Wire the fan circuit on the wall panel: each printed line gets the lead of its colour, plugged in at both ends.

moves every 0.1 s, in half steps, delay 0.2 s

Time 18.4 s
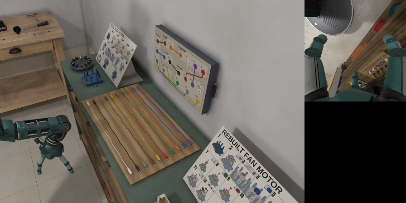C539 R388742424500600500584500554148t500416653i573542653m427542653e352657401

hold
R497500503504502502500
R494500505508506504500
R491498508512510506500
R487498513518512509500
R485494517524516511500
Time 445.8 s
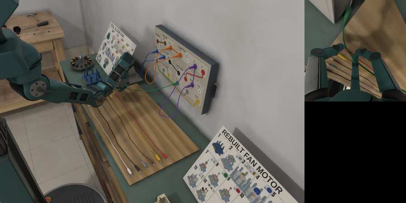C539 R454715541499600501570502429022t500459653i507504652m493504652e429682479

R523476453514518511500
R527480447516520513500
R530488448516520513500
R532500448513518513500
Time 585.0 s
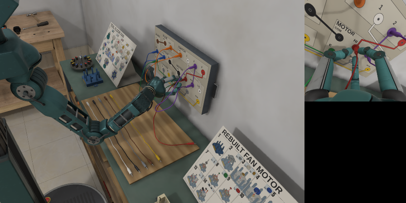C539 R530662485587501549549491413018t500483652i515509653m485509652e436698434

R500500500500500497500t500505500i495497500m504498500
R502502499
Rt500505500i495497500m504497500
Rt500501500i498499499m502499499
Rt500507497i490494494m510494495
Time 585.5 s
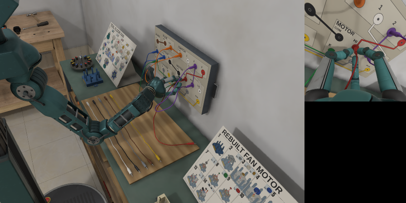C539 R531662485587500549548491413011t500487652i512507653m487507653e435699434

R501500502t500515492i481489487m519489488
R505500503t500520488i475486481m524486482
R509498505t500518489i477487482
R515498509t500516490i478487483m522488484
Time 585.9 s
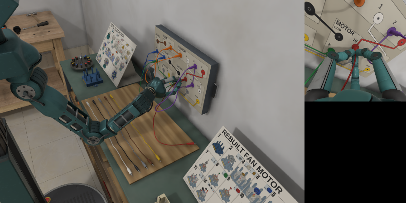C539 R531662485587500549548491413002t500491651i508504651m492505651e435699434

R521500514i478487484m521488485
R525504515t500517490i477487483m522487484
R528504519t500518489i476486482m523487483
R525502515
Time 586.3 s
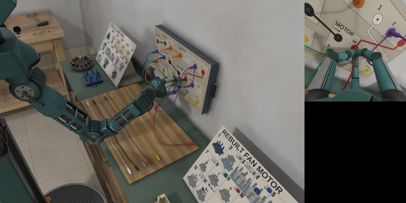C539 R531661485587500549548491413001t500492651i507504651m492505650e437698434

R528502516i476486481m524486482
Rt500519488i475486481
Rt500518489i476486482
Rt500514492i480489487m519489488
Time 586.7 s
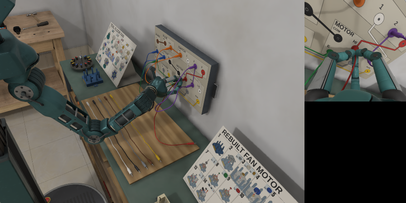C539 R532661485587500549549491413000t500492651i507504650m492505650e437697435

Rt500510495i485491491m515492492
Rt500506497i490494495m510495495
Rt500502499i495497498m504497499
R525502515
R512504508
R500504500
